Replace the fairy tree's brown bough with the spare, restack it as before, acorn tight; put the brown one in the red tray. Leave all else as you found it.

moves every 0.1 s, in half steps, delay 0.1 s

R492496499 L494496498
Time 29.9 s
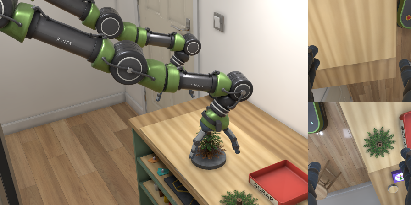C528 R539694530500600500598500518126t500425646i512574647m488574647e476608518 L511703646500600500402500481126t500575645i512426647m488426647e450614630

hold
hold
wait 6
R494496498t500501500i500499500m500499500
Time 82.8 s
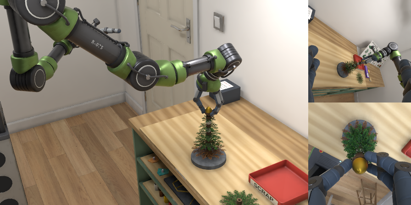C528 R541692591501600499574499432022t500479646i512518646m488519647e478629537 L455643661596522485508423437126t500575645i512426647m488426647e376651597

R496498499503630499500
R496498499503632499500i500502500
R496500499503632499500
R498498499500630500500
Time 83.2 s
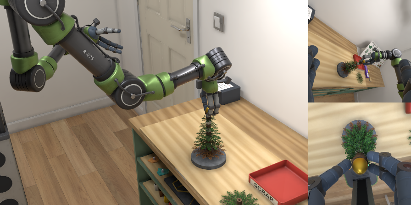C528 R541692591500600499512499401026t500478646i512520647m488521647e466639531 L455643661596522485508423437126t500575645i512426647m488426647e376651597

R498498499500630500500
R500498500501622498500t500504500i500496500m500496500
R499498502503586497500t500505500i500495500m500495500
Rt500505500i500495500m500495500
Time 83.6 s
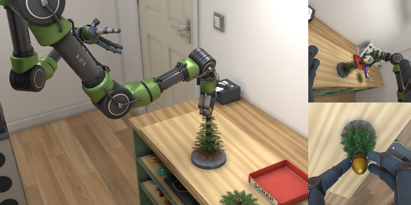C528 R541692591499600499439499421023t500479646i512520647m488520647e459643530 L455643661596522485508423437126t500575645i512426647m488426647e376651597

Rt500501500i500495500m500495500
R497500497500494500500t500503499i500498499m500498499
R497500497497456501500t500506497i500496498m500496498
R496500499497412501500t500510496i500494497m500494497
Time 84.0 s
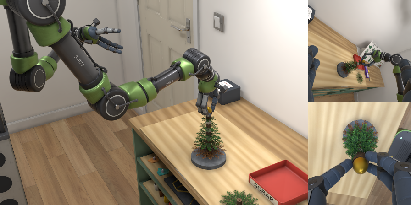C528 R541692591500600499437500423019t500481646i512517647m488517647e458643529 L455643661596522485508423437126t500575645i512426647m488426647e376651597

R498500499500382500500
R498498499502372501500
R497498497502370501500
R499496497502368501500m500496499
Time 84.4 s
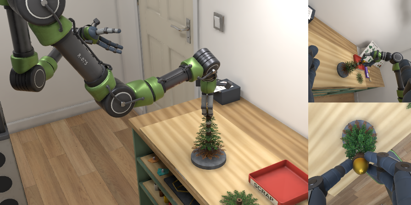C528 R541692592500600498496498400017t500482645i512517646m488516646e466639531 L455643661596522485508423437126t500575645i512426647m488426647e376651597

R501496498502368501500i500492498
R502496501501368503500t500506498i500490497m500498500
R500498500501368503500
R497496501501374504500
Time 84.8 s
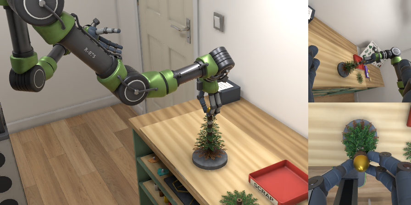C528 R541692591502600500569499428016t500484644i512521647m488514646e479629537 L455643661596522485508423437126t500575645i512426647m488426647e376651597

R494494500499412502500i500487496m500497499
R492490499499456502500
hold
R496492499
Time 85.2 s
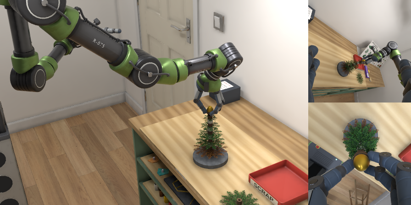C528 R541692591500600500595500469014t500484644i512520647m488512645e483623542 L455643661596522485508423437126t500575645i512426647m488426647e376651597

hold
hold
hold
hold
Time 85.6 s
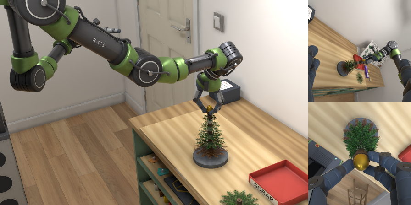C528 R541691591500600500595500469014t500484644i512520647m488512645e484623542 L455643661596522485508423437126t500575645i512426647m488426647e376651597

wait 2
R496488499500510500500
R494478498500520500500
R489470500500532500500
R483470507500540500500
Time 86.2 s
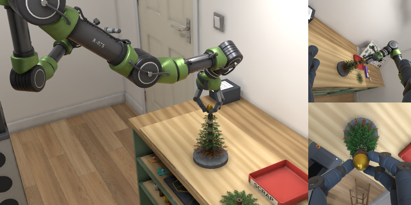C528 R541689592500600500593500462014t500484644i512520647m488511645e482625540 L455643661596522485508423437126t500575645i512426647m488426647e376651597

R469478516500544500500
R453486525500546500500
R446494531500546500500
R446498531502546501500t500504499i500487496m500501500
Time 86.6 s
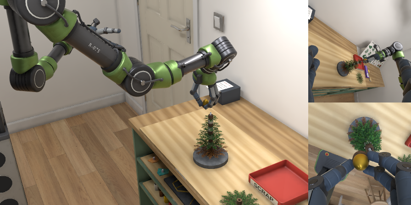C528 R534685596500600499577499436014t500484644i512520647m488511645e474632538 L455643661596522485508423437126t500575645i512426647m488426647e376651597

R443498533502546501500
R442498532502546501500
R438498535501546498500
R438500535501546498500
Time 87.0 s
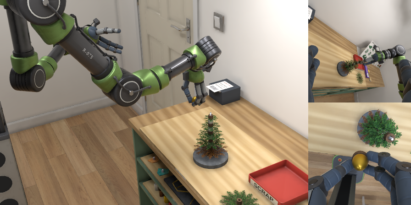C528 R525685601500600500558500419015t500483645i512519647m488512645e464638536 L455643661596522485508423437126t500575645i512426647m488426647e376651597

R438500535500546500500i500489496m500499500
R440498536502546501500
R440498536502546501500
R439498533500546500500
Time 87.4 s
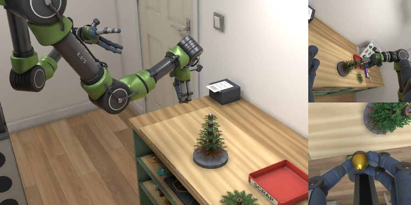C528 R515685608500600500533500406015t500483645i512519647m488512645e455642535 L455643661596522485508423437126t500575645i512426647m488426647e376651597

R439498533500546500500
R441498534500544500500
R452500527503540499500
R465504519503534499500
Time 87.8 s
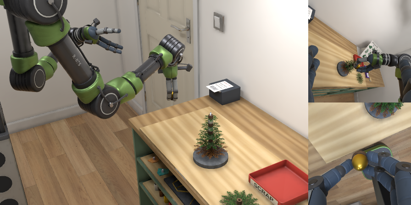C528 R504685615500600499505500400015t500483645i512519647m488511645e448645534 L455643661596522485508423437126t500575645i512426647m488426647e376651597

R474514512500522500500
R480524508500510500500
R488520504
hold
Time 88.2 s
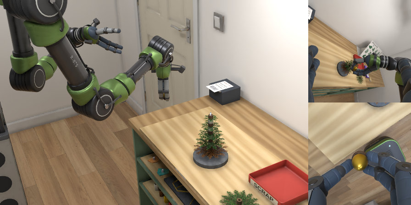C528 R500688618500600500493500400015t500483645i512519647m488511645e446646533 L455643661596522485508423437126t500575645i512426647m488426647e376651598

hold
hold
hold
R499504497 L499504497
R499514497e501514503 L499514497e500516500
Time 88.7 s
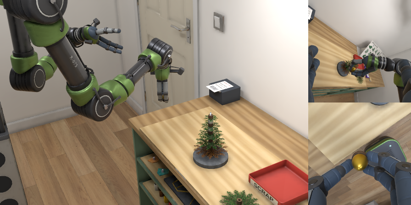C528 R500689618500600500493500400015t500483645i512519647m488511645e445646533 L455643661596522485508423437126t500575645i512426647m488426647e376651598

R499526497e501528503 L499526497e500530500
R499538497e501542503 L499538497e500544500
R501548498e501546503 L499548497e500548500
R499560497e502550501 L499560497e500550500
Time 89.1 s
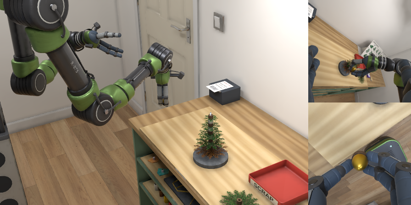C528 R500696618500600500493500400015t500483645i512519647m488511645e445652533 L455650661596522486508423437126t500575645i512426647m488426647e376658598

R499558497e502550501 L499558497e500550500
R499552497e502550501 L499552497e500550500
R499548497e501548503 L497546497e500550500
R499548497e501548503 L497548497e500550500
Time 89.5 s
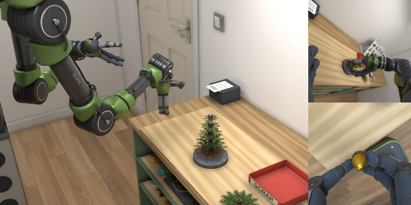C528 R500706618500600500493500400015t500483645i512519647m488511645e445661533 L455660661596522485508423437126t500575645i512426647m488426647e376667597

R499550497e501548503 L499548497e500550500
R499548497e501548503 L499548497e499550502
R499548497e501548503 L499548497e499550502
R499546497e501548503 L499546497e500550500
